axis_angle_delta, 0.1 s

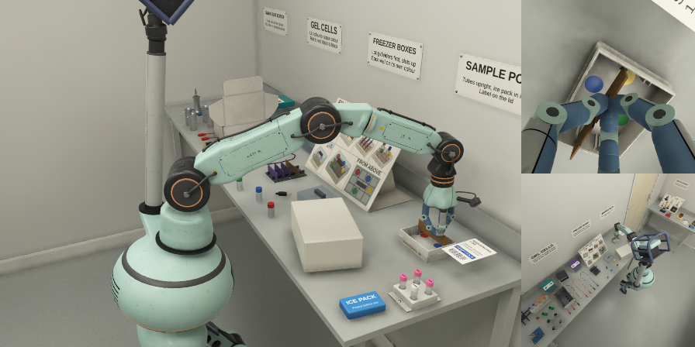R 613 -235 62, 1 -5 -100, -100 0 -1, 0, tips 0 -8 146, 5 4 146, -5 4 146. Base. Camera -263 -1127 813, 33 84 -43, 93 -38 -4

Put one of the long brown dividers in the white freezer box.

position: 0.0 0.0 -0.8; gripper: 2.2; thumb: 0.0 2.1 -1.4; index: -2.5 -1.6 -2.1; middle: 2.3 -1.5 -2.0
base: 0.0 0.0 0.0
